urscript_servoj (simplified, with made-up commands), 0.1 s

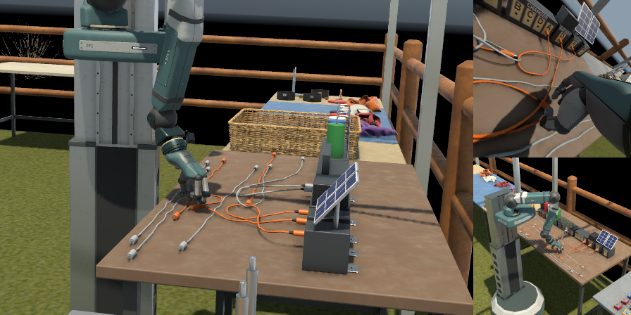R joints -44 78 121 -56 4, 316 273 16, -3 3 -100, 76 65 0, 11, tips 18 28 106, 18 66 108, 6 43 74. Torso joints 876. Base. Camera 1995 373 498, -98 0 -21, -1 100 4
servoj([-0.7704, 1.3695, 2.1047, -0.9776, 0.0741])
rq_move(224)
set_thumb([0.018, 0.028, 0.106])
set_index([0.018, 0.066, 0.108])
set_middle([0.006, 0.043, 0.074])
set_torso([0.876])
set_base([0.000, 0.000, 0.0000])

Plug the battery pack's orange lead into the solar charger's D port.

servoj([-0.7716, 1.3823, 2.0951, -0.9806, 0.0749])
rq_move(225)
set_thumb([0.018, 0.029, 0.106])
set_base([0.000, 0.000, -0.0005])
